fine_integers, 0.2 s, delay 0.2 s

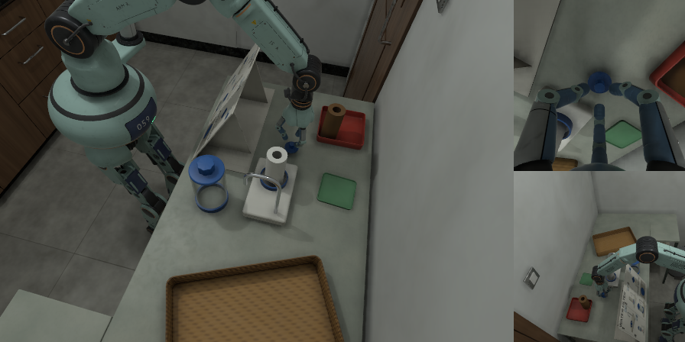R 577 140 67, -1 -1 -100, 97 24 -1, 34, tips 0 -25 146, 22 13 146, -21 12 146. Base. Camera 712 -509 828, -21 52 -83, 91 41 3
57688,14033,6672,19350,24727,-257,3356,0,-2498,14644,2156,1264,14633,-2102,1235,14619,0,0,0

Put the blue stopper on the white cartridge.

57693,14051,6446,19341,24714,-103,3457,0,-2541,14616,2215,1303,14656,-2217,1312,14670,-5,-11,0
